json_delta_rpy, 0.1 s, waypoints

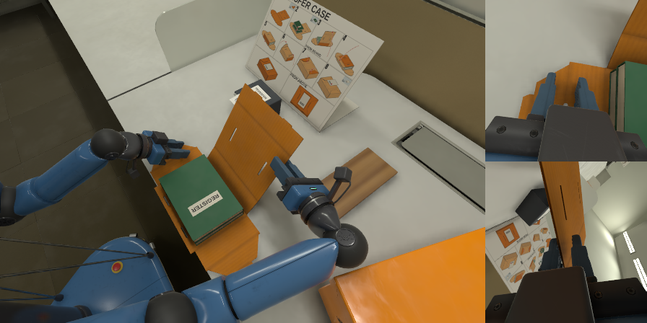R 687 -117 908, 15 97 -21, -82 24 52, 18. L 531 158 771, 71 1 -70, 2 -100 0, 30. Base. Camera 456 -336 1416, 27 46 -85, 83 -55 -3

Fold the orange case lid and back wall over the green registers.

{"right": {"position": {"x": -29.4, "y": -3.0, "z": 15.8}, "rotation": {"roll": -2.0, "pitch": -7.3, "yaw": 11.4}, "grip": 0.14}, "left": {"position": {"x": -0.1, "y": 0.5, "z": -3.3}, "rotation": {"roll": 0.0, "pitch": 0.4, "yaw": 0.0}}}
